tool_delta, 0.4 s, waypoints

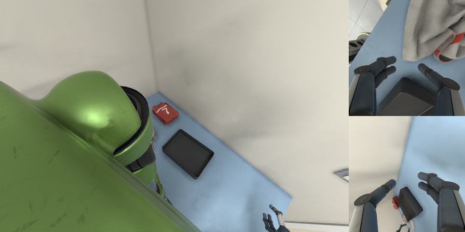R 483 810 11, 18 58 80, -13 82 -56, 46, tips 0 -32 145, 12 31 147, -12 31 147. L -190 916 432, 0 100 0, 17 0 98, 45, tips 0 32 145, 12 -30 146, -12 -30 146. Base. Head 48 52. Camera 1823, 0 79 62, 100 0 0

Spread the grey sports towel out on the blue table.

R500500500500500500499t500500500i500500500m500500500 L504500566500500500501t500500500i500500500m500500500 E499500
